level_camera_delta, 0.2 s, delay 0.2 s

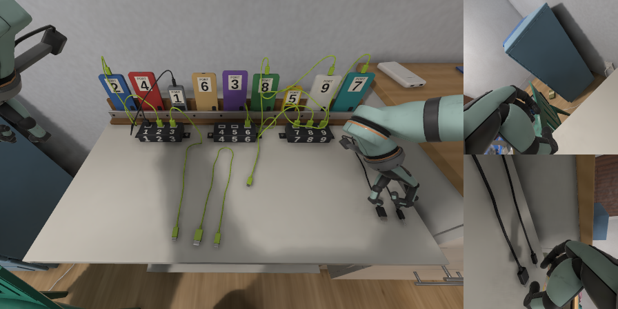R 353 406 180, -8 84 -54, 99 0 -14, 15, tips 14 20 91, 14 59 92, 6 37 62. L -325 221 205, 1 100 0, 100 -1 0, 15, tips 14 -20 90, 14 -59 92, 5 -37 62. Base. Head 0 33. Camera 434, 0 77 64, 100 0 0

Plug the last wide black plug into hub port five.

R500527500500498500499t500500500i500500500m500500500 L500501501500500500500t500500500i501499500m500500500 B500500500
